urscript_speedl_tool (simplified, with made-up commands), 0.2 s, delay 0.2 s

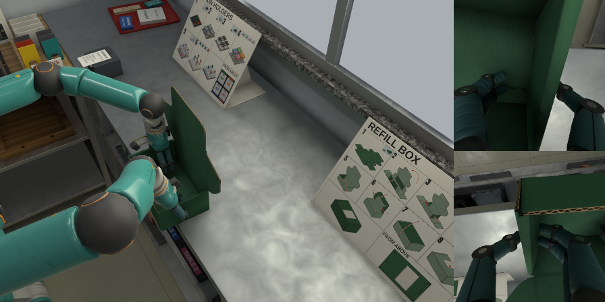R -128 897 648, 30 93 22, -49 -5 87, 20, tips 0 -16 144, 12 22 146, -12 19 146. L -215 926 852, -4 100 4, -54 -6 84, 72, tips 0 45 145, 12 -45 146, -12 -45 146. Base. Camera 948, 0 72 70, 100 0 0

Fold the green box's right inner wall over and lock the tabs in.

right: speedl(in_tool([0.000, 0.000, 0.000, 0.00, 0.00, 0.00]), a=5)
right: rq_move(249)
right: set_thumb([0.000, 0.016, -0.005])
right: set_index([0.000, -0.005, 0.000])
right: set_middle([0.000, -0.007, -0.002])
left: speedl(in_tool([0.000, 0.000, 0.000, 0.00, 0.00, 0.00]), a=5)
left: rq_move(104)
left: set_thumb([0.000, 0.000, 0.000])
left: set_index([0.000, 0.000, 0.000])
left: set_middle([0.000, 0.016, 0.001])
set_base([0.000, 0.000, 0.00])
